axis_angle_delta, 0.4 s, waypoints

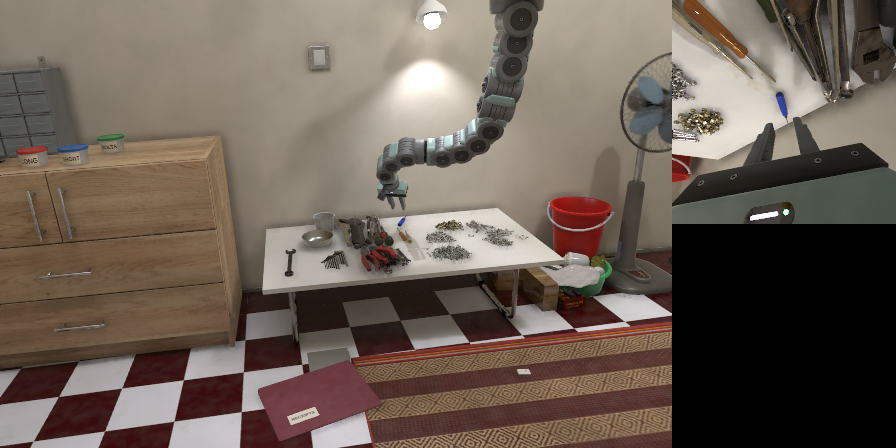R 506 280 397, 54 -29 -79, 46 89 -1, 33. Base. Camera -1466 700 1065, 94 -7 -34, -10 -99 -6

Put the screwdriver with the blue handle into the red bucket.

position: 4.9 -2.6 -7.8; rotation: 0.90 -0.42 0.06 0.5
base: 0.0 0.0 0.0
